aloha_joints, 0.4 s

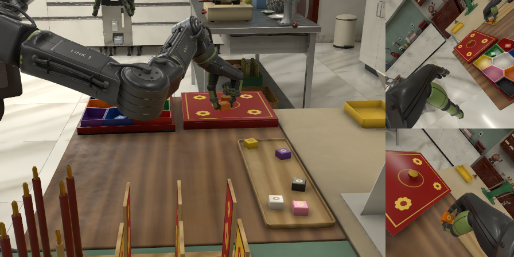R joints 62 45 -58 97 42 -80 53, 579 -248 94, 0 0 -100, 99 -16 0, 14, tips 15 26 125, 15 65 126, 7 44 69, -10 41 61, -21 40 55. L joints 75 57 -42 100 85 -89 3, 500 275 275, 0 0 -100, -82 57 0, 96, tips 15 12 123, 21 -106 124, 4 -106 125, -13 -107 122, -28 -104 102. Torso joints 324. Base. Camera -118 -1213 495, 49 79 -37, 85 -53 -1
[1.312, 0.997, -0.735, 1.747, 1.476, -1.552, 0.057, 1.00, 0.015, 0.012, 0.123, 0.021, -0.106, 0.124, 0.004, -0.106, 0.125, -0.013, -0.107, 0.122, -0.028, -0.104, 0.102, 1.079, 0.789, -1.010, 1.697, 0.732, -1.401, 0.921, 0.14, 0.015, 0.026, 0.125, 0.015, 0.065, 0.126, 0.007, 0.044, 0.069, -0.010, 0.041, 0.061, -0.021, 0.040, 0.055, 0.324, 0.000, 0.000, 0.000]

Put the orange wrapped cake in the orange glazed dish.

[1.313, 0.997, -0.734, 1.747, 1.476, -1.553, 0.057, 1.00, 0.015, 0.012, 0.123, 0.021, -0.106, 0.124, 0.004, -0.106, 0.125, -0.013, -0.107, 0.122, -0.028, -0.104, 0.102, 1.084, 0.716, -1.076, 1.875, 0.779, -1.391, 0.859, 0.00, 0.015, 0.031, 0.124, 0.016, 0.059, 0.124, 0.007, 0.044, 0.069, -0.010, 0.042, 0.061, -0.021, 0.040, 0.056, 0.324, 0.000, 0.000, 0.000]
